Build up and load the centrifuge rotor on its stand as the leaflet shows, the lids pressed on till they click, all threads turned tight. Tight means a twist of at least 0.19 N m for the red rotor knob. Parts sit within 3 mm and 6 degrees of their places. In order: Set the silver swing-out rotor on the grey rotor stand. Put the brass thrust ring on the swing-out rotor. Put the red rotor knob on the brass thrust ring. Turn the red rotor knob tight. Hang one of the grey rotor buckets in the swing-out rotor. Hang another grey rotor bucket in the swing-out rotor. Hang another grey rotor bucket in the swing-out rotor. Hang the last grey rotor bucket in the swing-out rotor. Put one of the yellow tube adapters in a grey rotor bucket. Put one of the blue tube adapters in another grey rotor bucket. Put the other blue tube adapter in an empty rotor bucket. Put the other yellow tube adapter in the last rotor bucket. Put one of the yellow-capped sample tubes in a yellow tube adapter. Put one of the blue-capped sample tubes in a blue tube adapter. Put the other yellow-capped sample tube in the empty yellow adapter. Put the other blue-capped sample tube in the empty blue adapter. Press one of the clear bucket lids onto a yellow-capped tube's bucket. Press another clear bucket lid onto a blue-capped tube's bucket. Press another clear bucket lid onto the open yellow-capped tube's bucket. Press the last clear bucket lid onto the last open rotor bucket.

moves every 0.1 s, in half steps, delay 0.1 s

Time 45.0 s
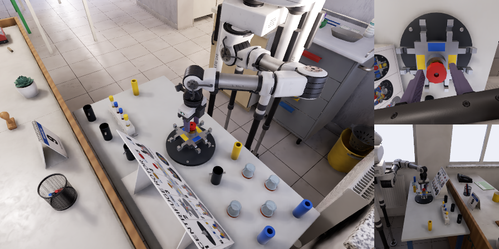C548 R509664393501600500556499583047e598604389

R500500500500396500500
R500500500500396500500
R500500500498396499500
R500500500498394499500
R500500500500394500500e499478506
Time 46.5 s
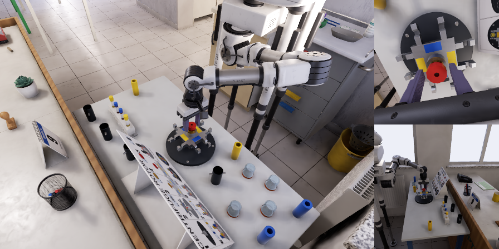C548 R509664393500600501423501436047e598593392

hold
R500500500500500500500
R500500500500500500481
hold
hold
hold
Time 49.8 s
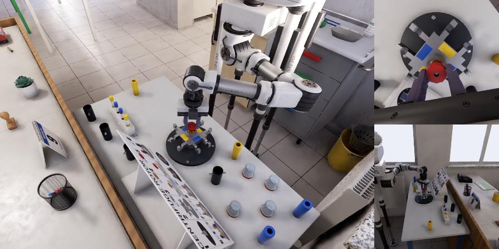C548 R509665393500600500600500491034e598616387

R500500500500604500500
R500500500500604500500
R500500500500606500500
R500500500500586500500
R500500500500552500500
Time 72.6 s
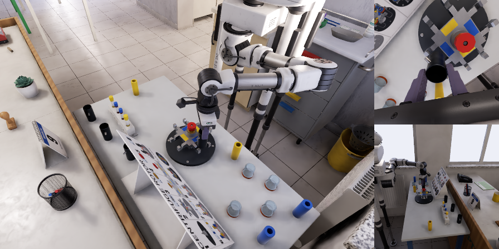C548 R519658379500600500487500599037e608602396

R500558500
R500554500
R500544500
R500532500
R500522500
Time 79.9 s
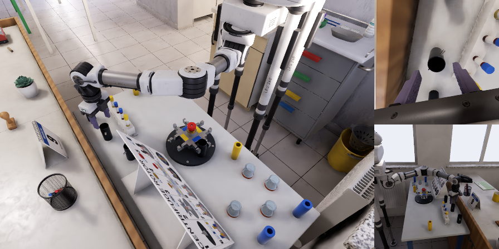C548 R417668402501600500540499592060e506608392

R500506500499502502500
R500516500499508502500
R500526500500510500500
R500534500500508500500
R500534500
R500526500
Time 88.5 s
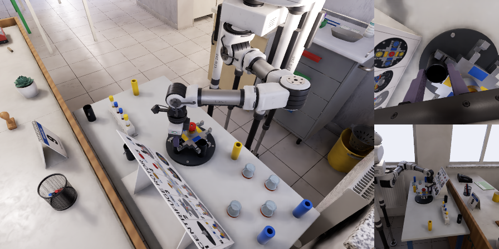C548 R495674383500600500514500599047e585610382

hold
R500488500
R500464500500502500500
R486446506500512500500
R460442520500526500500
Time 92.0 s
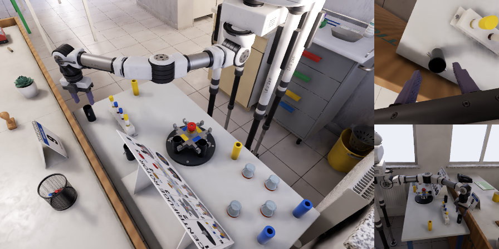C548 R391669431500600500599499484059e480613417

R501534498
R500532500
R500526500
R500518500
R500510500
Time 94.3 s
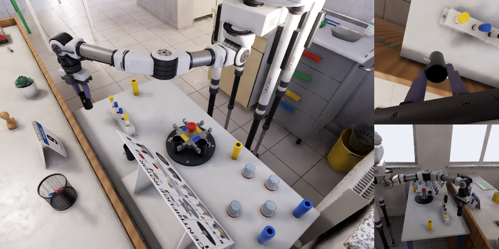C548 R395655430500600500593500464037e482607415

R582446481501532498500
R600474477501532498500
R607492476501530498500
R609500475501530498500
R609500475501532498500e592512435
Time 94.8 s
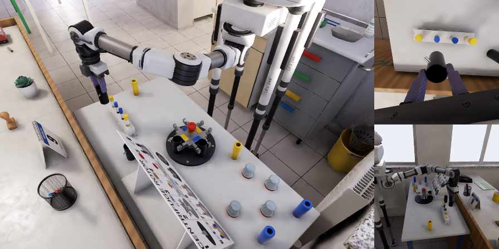C548 R419644424500600499579500438037e501600398

R609502475501532498500
R609502475501530498500
R609502475501530498500e604494459
R611502476501530498500e610480469
R611504476501530498500e610494473
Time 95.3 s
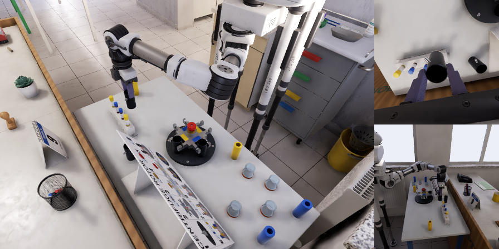C548 R449644418500600500557500418037e527601383

R609508475501532498500e608512477
R608516474501532498500
R607520476501530498500
R607524476500530500500
R607526476500532500500e624508512
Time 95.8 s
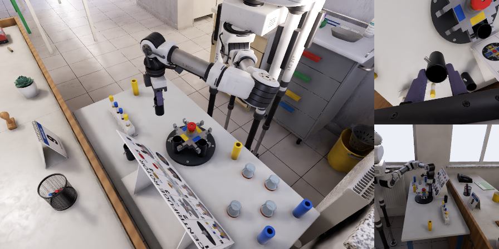C548 R476647412500600500533500406037e557604378

R594524479501528498500e612500519
R573518486501520498500e583510518
R543512491501512498500
R518506496500506500500
R504502500500502500500
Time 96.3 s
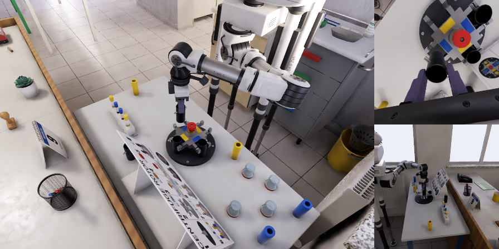C548 R497652407500600500512500401037e582608381

R500500500
hold
hold
R500514500
R501530498500498500500
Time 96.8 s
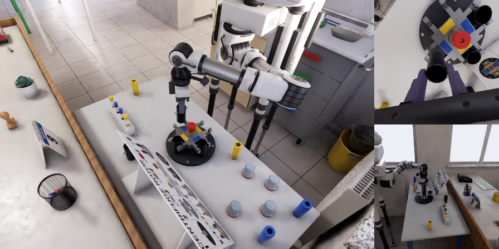C548 R498653407500600500511500401037e583608382

R501532498
R500530500
R500544500
R500560500
R500556500
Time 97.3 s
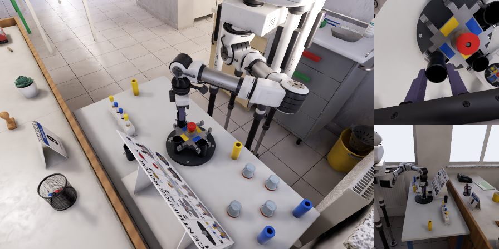C548 R498664407500600500512500401037e584613381

R500542500
R500530500
R502522501
hold
R500502500
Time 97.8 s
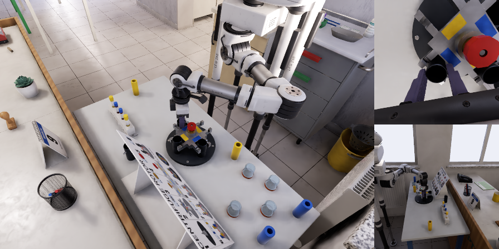C548 R498674407500600500512500401037e584619381

hold
hold
R500500500500500500512
hold
hold
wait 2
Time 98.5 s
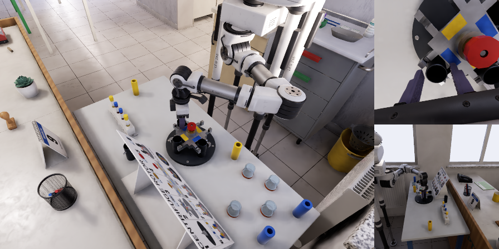C548 R498674407500600500512500401049e584619381

hold
R500486500
R498460499500498500500
R481438497500494500503
R455428491500488500500
R428442483500482500506
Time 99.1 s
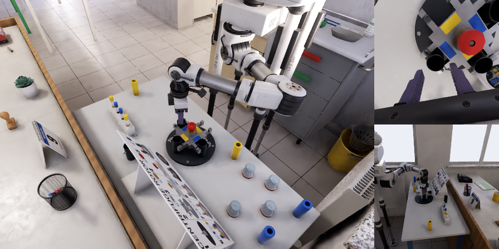C548 R495664407500600500515500401049e582615381

R405468478500482500500
R397488472500482500506
R398498463500482500500
R401502452499482502500
R408502439499482502500
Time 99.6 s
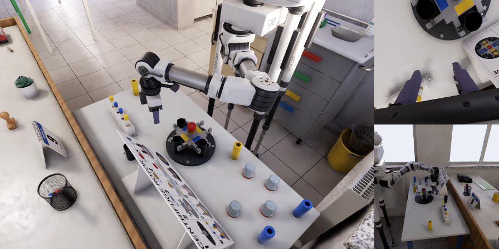C548 R470658399501600500532500405059e559608377

R416500428499482502500
R424500420499482502500
R435502426497486501500
R450502440497488501500
R470502462
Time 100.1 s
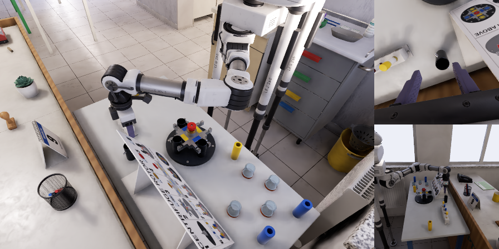C548 R449657380501600500546500411059e540608379

R489502481
hold
R500500500500498500500
hold
hold
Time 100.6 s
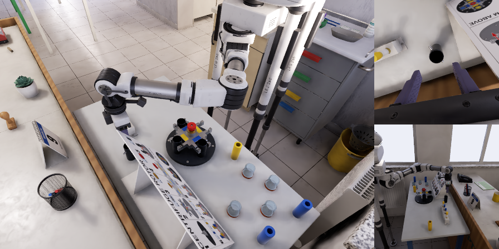C548 R446658376500600500548500412059e536608379

R501502498498492499500
R503504499497482501500
R502506501497472501500
R500508500496466500500
R500510500496464500500
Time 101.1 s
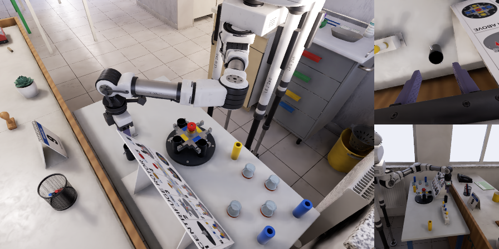C548 R447659376500600498562498421059e536607379

R500510500496464500500
R502508501496464500500
R502508501495464502500
R500510500495464502500
R500510500495464502500
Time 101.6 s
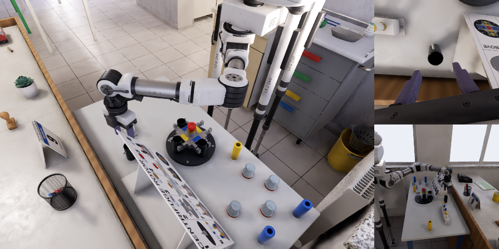C548 R447661376501600493585495447059e536606380

R500512500495464502500
R502512501496464503500
R502512501496466503500
R503512499494466504500
R500514500494464504500
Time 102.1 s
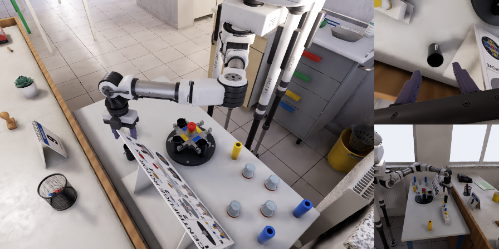C548 R447664377502599489598495479059e536606380

R500516500495464504500
R500520500495464504500
R502524501495466504500
R502532501496472503500
R500540500496480503500
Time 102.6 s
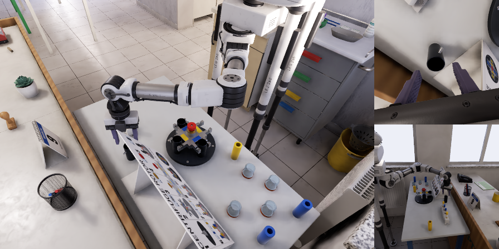C548 R447670377503599485599499512059e535607380

R500536500499490502500
R500528500
R500514500
hold
hold
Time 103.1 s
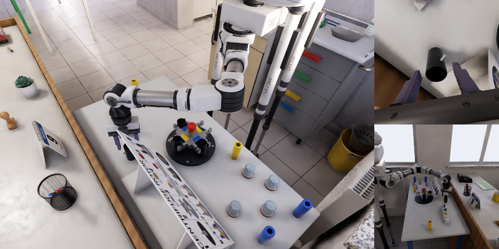C548 R447677377503599485598500519059e535611379

R500500500500500500460
R500500500500500500460
R500500500500500500460
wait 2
R500500500500500500460
R500500500500500500490
R500500500500500500490
R500496500500500500490
R500476500500494500500
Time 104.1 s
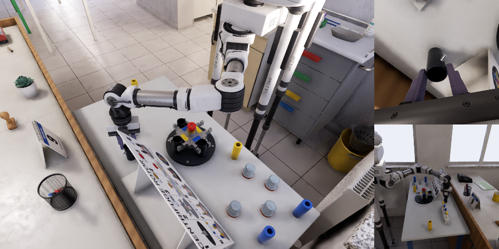C548 R447677377503599485598500519037e535611379

R504450502500488500500e504482502
R512424508502480501500
R520410513502470501500
R535410525502466501500
R551420537502466501500
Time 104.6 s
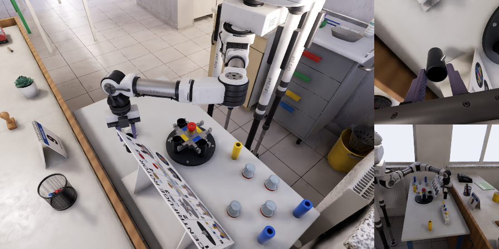C548 R450662378505599486594500534037e537604380

R565438545502468501500
R576454550503468499500
R582472555503466499500
R586486560503466499500
R588494561501466498500
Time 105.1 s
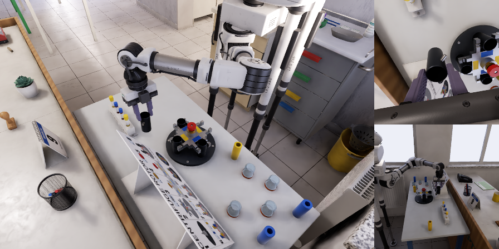C548 R467646391508599489579501561037e551593381

R586500560501466498500
R587502558503466499500
R590502557503466499500
R592500554501466498500
R593500546501466498500
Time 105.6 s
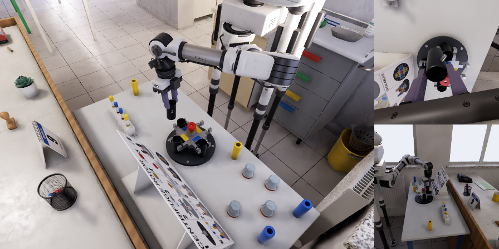C548 R491646407511599492556500583037e570589384

R596502527501466498500
R599502504499466497500
R587506470500466496500
R570514446502468496500
R544528453501474498500
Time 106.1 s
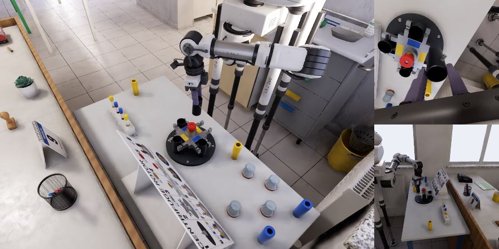C548 R516646411514599496527500596037e596588393

R524534474498482499500
R509524491498492499500
R502508496
hold
hold
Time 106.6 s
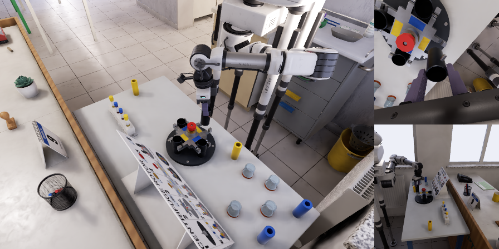C548 R523652404516599498513500599037e603592396

R498516499
R498530499502500501500
R498532499
R500532500
R500544500
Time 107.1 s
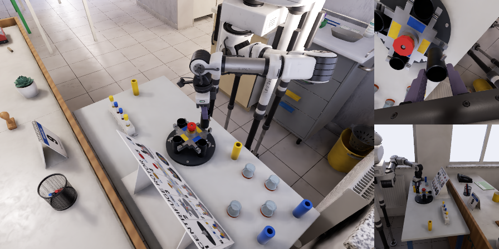C548 R523657403516599499513499599037e603594395

R500558500
R500556500
R500542500
R500530500
R500522500
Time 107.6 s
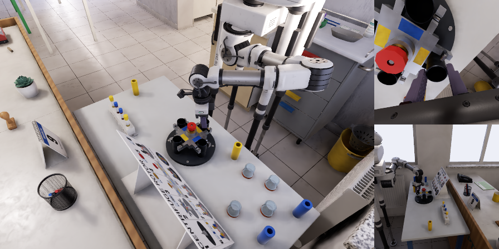C548 R523670403516599499513499599037e602600392

R500512500
hold
hold
R500500500500500500512
hold
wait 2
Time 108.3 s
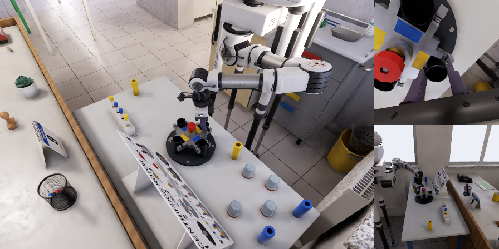C548 R523673403516599499513499599037e602601392

hold
hold
R500496500
R503474499e506496505
R509452491501500503500
